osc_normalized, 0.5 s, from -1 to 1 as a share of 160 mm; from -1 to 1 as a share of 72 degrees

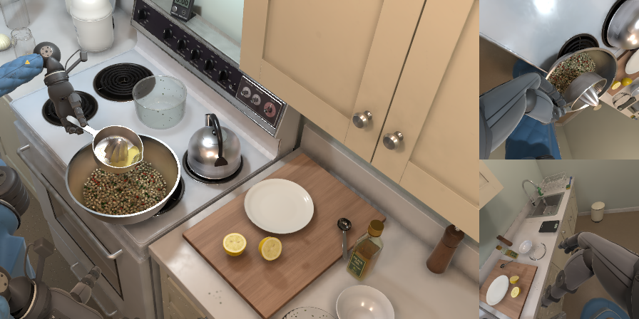R 386 -54 419, 36 70 -62, 68 -65 -33, 96, tips 17 -13 122, 29 106 124, 6 107 125, -18 107 121. L 155 558 224, 55 -84 -2, 1 -2 100, 0, tips 17 -40 123, 24 -55 125, 6 -54 124, -13 -49 121. Camera 569 -510 1272, 1 68 -73, 100 5 6

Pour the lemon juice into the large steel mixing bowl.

[0.000, 0.000, 0.000, 0.000, 0.000, 0.000, -1.00, 0.000, 0.000, 0.000, 0.000, 0.000, 0.000, 0.000, 0.000, 0.000, 0.000, 0.000, 0.000, -0.004, -0.048, 0.042, 0.012, 0.050, 0.020, 1.00, 0.000, 0.000, 0.000, 0.000, 0.000, 0.000, 0.000, 0.000, 0.000, 0.000, 0.000, 0.000]
